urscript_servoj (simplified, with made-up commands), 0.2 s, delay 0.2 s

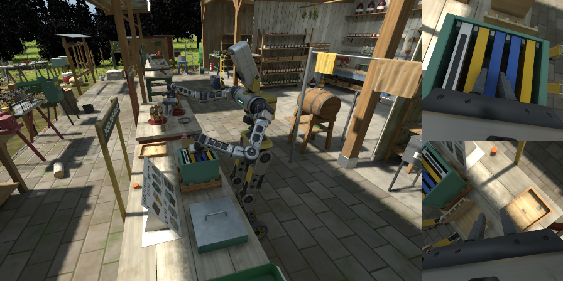R joints 70 39 -41 69 -100 94 -38, 588 -255 358, 24 43 -87, 86 -51 -1, 32. L joints 39 40 -39 95 -97 83 -55, 455 143 204, 0 -58 -81, -100 0 0, 26. Torso joints 476. Base. Camera 657 1280 901, -22 -86 -46, -97 26 -1
right: servoj([1.2249, 0.6785, -0.7086, 1.2003, -1.7477, 1.6470, -0.6655])
right: rq_move(181)
left: servoj([0.6830, 0.7030, -0.6721, 1.6645, -1.6872, 1.4569, -0.9597])
left: rq_move(194)
set_torso([0.476])
set_base([0.000, 0.000, 0.0000])

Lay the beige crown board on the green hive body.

right: servoj([1.2263, 0.6784, -0.7084, 1.2000, -1.7475, 1.6481, -0.6651])
left: servoj([0.7232, 0.7176, -0.6465, 1.6949, -1.6557, 1.5093, -0.9195])
set_base([0.000, 0.000, 0.0001])
